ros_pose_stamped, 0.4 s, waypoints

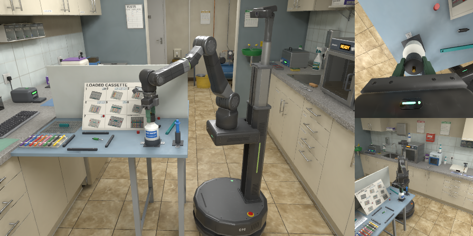R 569 276 1048, 0 0 -100, -47 -88 0, 44. Base. Camera 588 1569 1555, -11 -92 -37, -99 13 -2
pose: {position: {x: 0.5694, y: 0.2761, z: 1.0479}, orientation: {x: 0.970, y: -0.241, z: 0.000, w: 0.000}}
gripper: {position: 0.0437}
base: {forward: 0.0000, left: 0.0000, turn_left: 0.000}

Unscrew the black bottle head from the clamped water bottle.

pose: {position: {x: 0.5694, y: 0.2765, z: 1.0482}, orientation: {x: 0.984, y: 0.179, z: -0.001, w: 0.000}}
gripper: {position: 0.0567}
base: {forward: 0.0002, left: -0.0003, turn_left: 0.000}
